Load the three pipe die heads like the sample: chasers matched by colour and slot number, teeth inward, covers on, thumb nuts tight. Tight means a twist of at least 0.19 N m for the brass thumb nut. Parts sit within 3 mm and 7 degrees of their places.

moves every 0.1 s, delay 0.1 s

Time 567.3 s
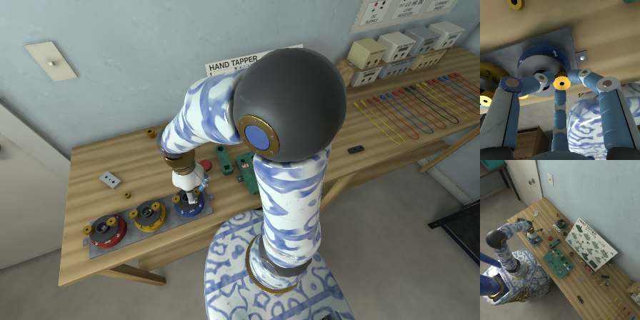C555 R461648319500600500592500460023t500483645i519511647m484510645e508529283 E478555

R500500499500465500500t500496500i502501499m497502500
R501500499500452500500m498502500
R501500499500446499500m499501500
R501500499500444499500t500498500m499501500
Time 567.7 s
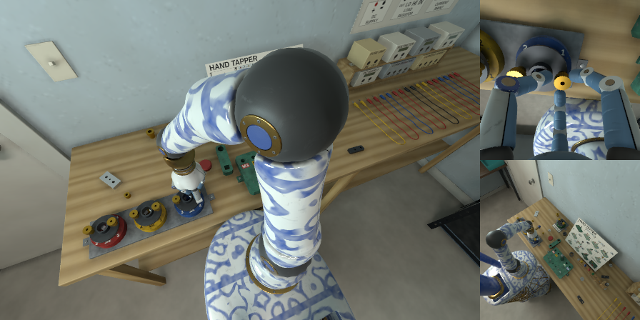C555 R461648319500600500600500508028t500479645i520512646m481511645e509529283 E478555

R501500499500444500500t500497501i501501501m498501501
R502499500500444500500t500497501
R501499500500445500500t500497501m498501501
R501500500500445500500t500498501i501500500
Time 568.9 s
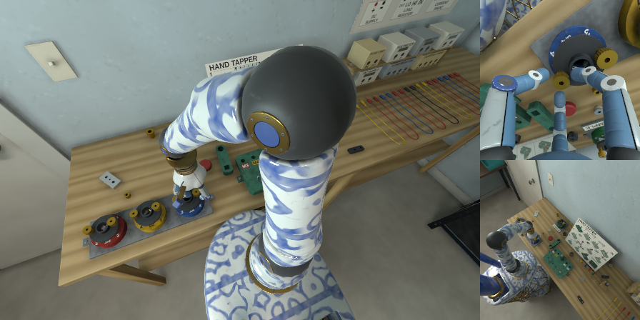C555 R462647319500600500417500556035t500474647i522513647m478512646e510529283 E478555

R499500501500444500500
R500500501500445500500
R500500501501445499500
R499500501501444499500
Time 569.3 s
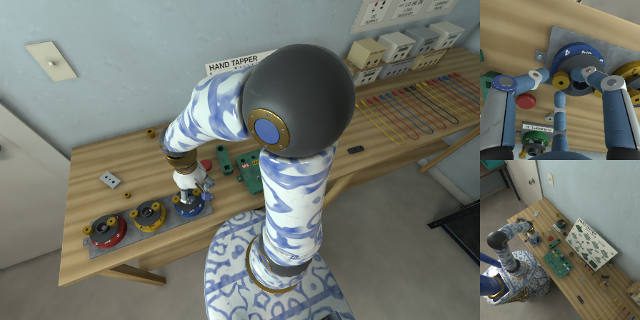C555 R462648319500600500401500487035t500474647i522513647m478512646e510529284 E478555

R499500500500444499500
R499500500500445499500
R499500500500445500500
R499501500500448500500
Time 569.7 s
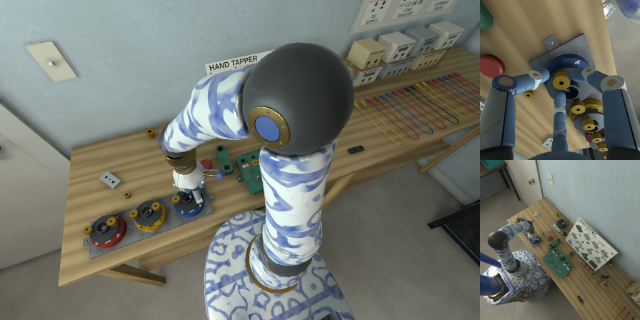C555 R462648320500600500451500413035t500474647i522513647m478512646e510529285 E478555

R500501500500467500500
R500500500500488500500
hold
R500500500
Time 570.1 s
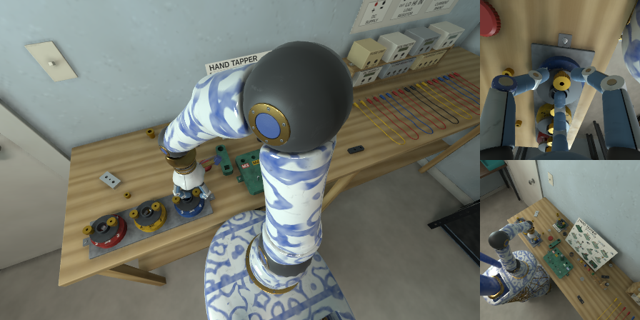C555 R462648320500600500499500400035t500474647i522513647m478512646e511530285 E478555

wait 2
Rt500505500i496498500m504498500
hold
Rt500505500i496498500
Rt500501500i498499500
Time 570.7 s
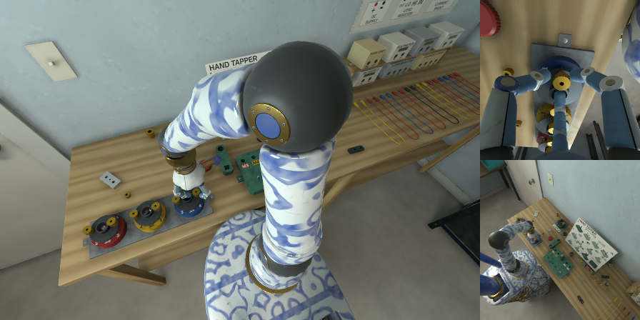C555 R462648320500600500498500400030t500478647i520512647m480511646e511530286 E478555

Rt500507497i490495496m509495496
Rt500516493i480489489m519489490
Rt500522489i473484482m526485483
Rt500515492i477487485m521488487
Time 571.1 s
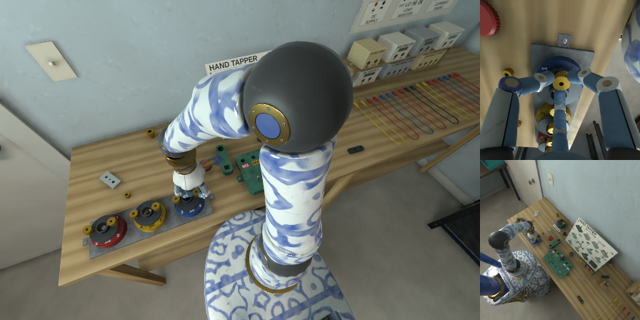C555 R462648320500600500498500400020t500484645i517510646m485509645e511530286 E478555

R500499500500513500500t500508496i485492492m513493493
R500499500500535500500t500506497i488493494m509495495
R501499500500552500500t500505498i489494495m509495496
R501499500500557501500t500507497i487494494m509494495
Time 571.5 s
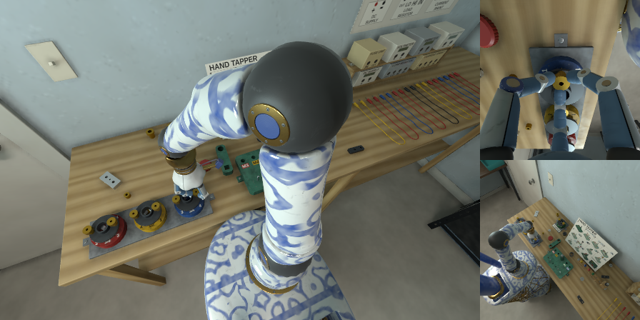C555 R462648320500600500475500403019t500484645i517509646m485509645e510530285 E478555

R501500500500558501500t500508496i485494493m511493494
R501500500500558501500t500510495i484493492m513492493
R501500499499558500500
R501499499499558500500t500509496
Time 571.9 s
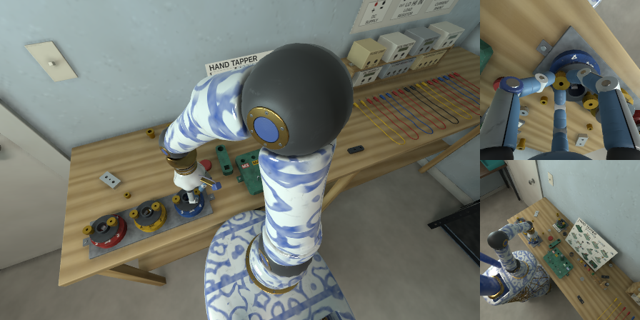C555 R462648320500600501411500455019t500484645i517509646m485509645e510529284 E478555

R501499499500558501500
R501499498500558501500i485494492m512493493
R500499498500558501500
R500500499500559500500
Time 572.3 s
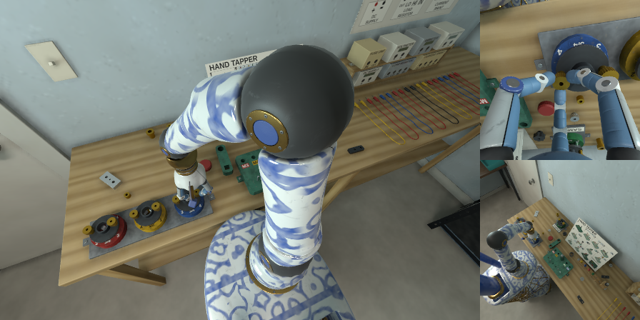C555 R462648319500600500407500538019t500484645i516509646m485509645e510529283 E478555

R499499498500558501500
R499499499500558501500
R499499499500558501500
R499499499500558501500t500508496i484494492m512490493
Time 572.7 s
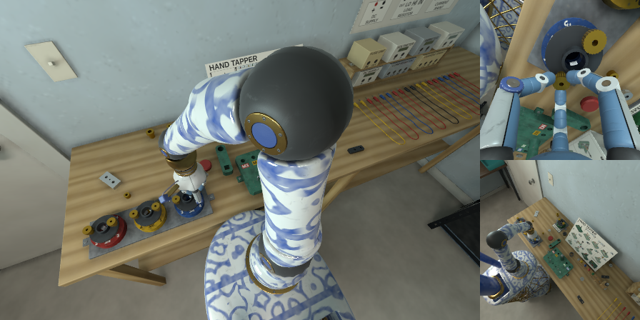C555 R462648319500600500458500591019t500484645i516509646m485510645e510529283 E478555

R499499499500558501500
R498499500500559501500
R498499500500559501500i482497492m511488493
R499499500500558501500i481500492m512488492
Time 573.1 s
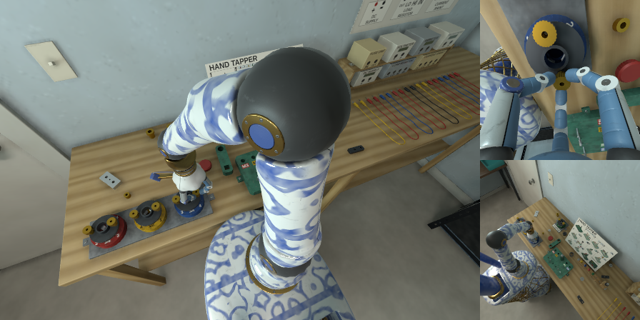C555 R462648318500600500541500591019t500484645i518507646m485511645e509529283 E478555

R499499500500558501500i481503493m510486493
R500499500500559501500t500507497i481505493m509485493
R500500501500559501500
R500500500500558501500i482504493m508482492
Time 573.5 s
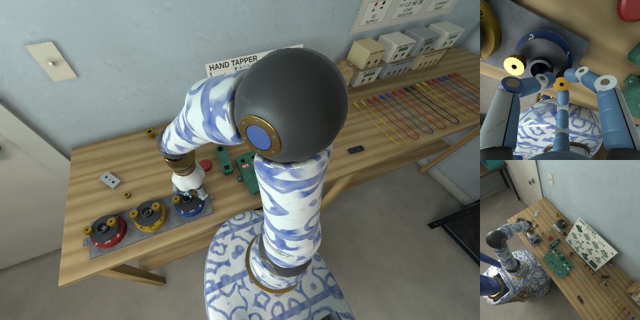C555 R461648319500600500598500518019t500485645i517506645m486514645e509529282 E478555

R500500500499546500500t500506497m509485492
R500500500500523500500t500506497i483503493
Ri482502493m512491493
R501500498500501500500i481501492m515495493
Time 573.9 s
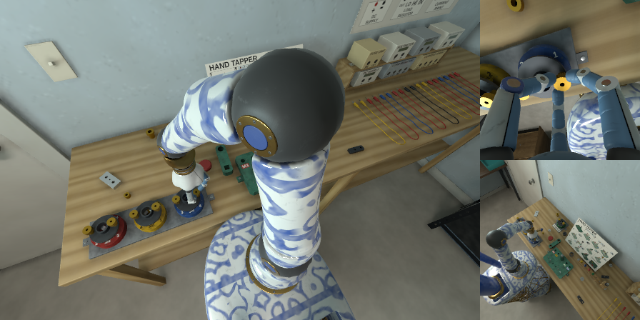C555 R461648319500600500590500457018t500486644i517508646m482504644e508529282 E478555

Rt500506497i479500491m516497493
Ri480500491
Rt500503499i491498497m508498497
R501499498t500499500i499500500m500499500
R501498498499498499500i501501500m499500500
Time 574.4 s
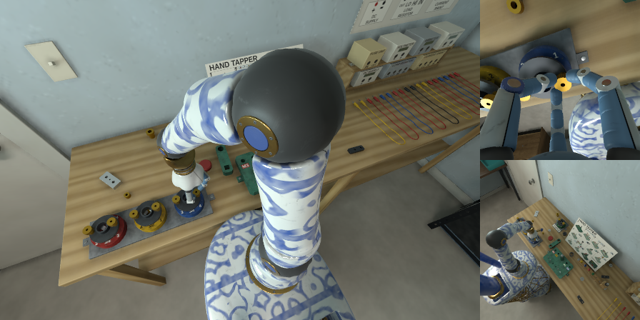C555 R461648319500600501590501456018t500486644i518508646m483503644e508529282 E478555

R501498499500496499500t500498500m498501500
R501499499500491500500t500498500i500502500m498501500
R501499499500484500500t500497500i501502500m497502500
R501500499500473499500t500497500i502503500
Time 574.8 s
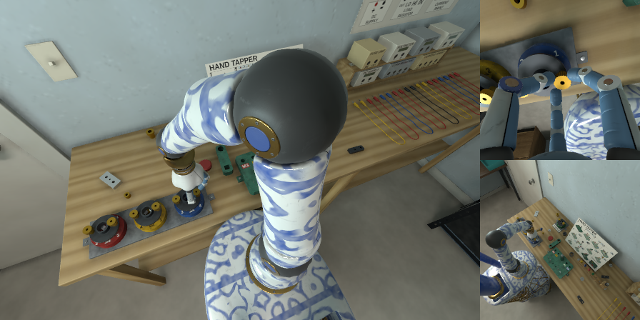C555 R461648319500600500594500465023t500483645i520509646m481504644e508529282 E478555

R500500499500458498500i502502499m499501500
R500500499500448498500t500496501i501502500m499504501
R501499499500445498500t500495501m499506501
R501499499501445498500t500495502m499506502
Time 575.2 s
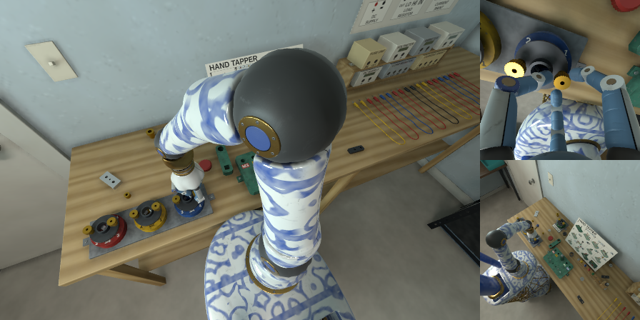C555 R461648319502600501596498527029t500479645i522511646m479506645e508529282 E478555

R501500499501445498500i500501500
R501500499501445498500t500498501m499503501
R501499500501445499500
R501499500502445499500t500499500
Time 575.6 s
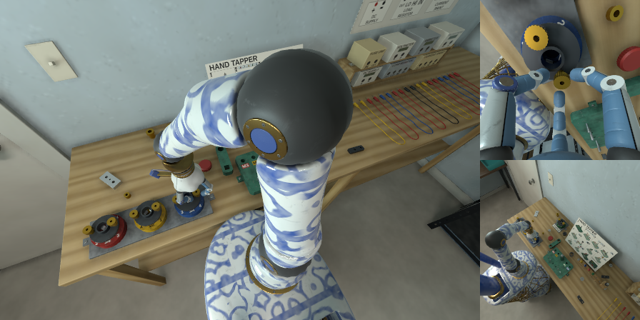C555 R462647318502600504546495589034t500475647i522512646m478512646e509529282 E478555

R502500500502445499500
R502500500502445499500
R501499501502446500500
R501499501501445500500
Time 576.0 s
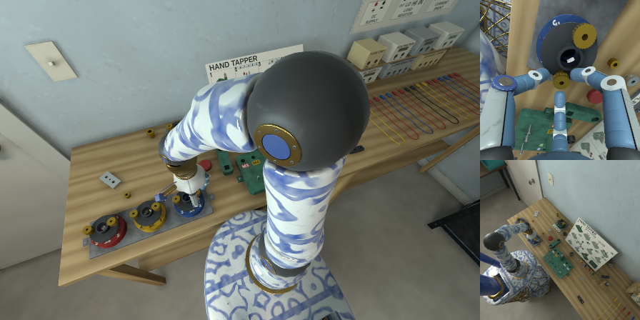C555 R462647319498600507467493594035t500474647i522512646m478513646e511529280 E478555

R501500501501445500500
R501500502501445501500
R501499502501445501500
R501499502501445500500
